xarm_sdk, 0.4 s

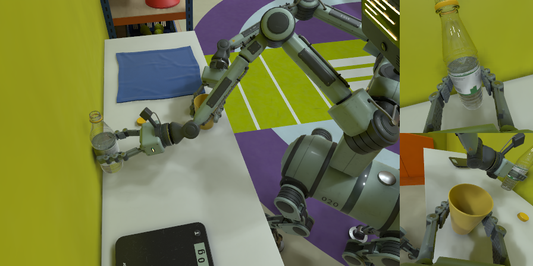R 524 276 52, -25 87 -42, 96 28 0, 65. L 663 567 81, 75 63 -21, 64 -77 0, 59. Camera 156 867 725, 37 -56 -74, -84 -55 0
right.set_servo_cartesian([523.8, 275.6, 51.9, 179.9, -65.1, 106.3])
right.set_gripper_position(479)
left.set_servo_cartesian([663.1, 566.9, 80.5, 179.4, -78.1, 40.5])
left.set_gripper_position(436)

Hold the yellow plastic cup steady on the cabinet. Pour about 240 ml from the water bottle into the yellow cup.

right.set_servo_cartesian([523.8, 275.6, 51.9, 179.9, -65.1, 106.2])
right.set_gripper_position(456)
left.set_servo_cartesian([654.5, 553.0, 107.9, 207.6, -79.0, 9.4])
left.set_gripper_position(376)
